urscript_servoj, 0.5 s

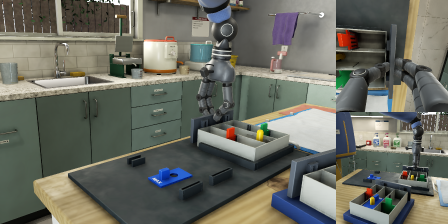R joints 107 4 -116 71 -68 27 50, 886 112 99, -3 8 -100, -33 94 8, 6, tips 0 -15 176, 15 13 178, -15 14 178. Torso joints 705. Camera 415 -683 333, 35 90 -25, 93 -36 2
servoj([1.8673, 0.0649, -2.0236, 1.2425, -1.1834, 0.4683, 0.8702])
rq_move(245)
set_thumb([0.000, -0.015, 0.176])
set_index([0.015, 0.013, 0.178])
set_middle([-0.015, 0.014, 0.178])
set_torso([0.705])

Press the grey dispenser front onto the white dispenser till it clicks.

servoj([1.8559, 0.0651, -2.0254, 1.2420, -1.1778, 0.4588, 0.8707])
rq_move(255)
set_thumb([0.000, 0.004, 0.167])
set_index([0.015, -0.004, 0.172])
set_middle([-0.015, -0.001, 0.172])
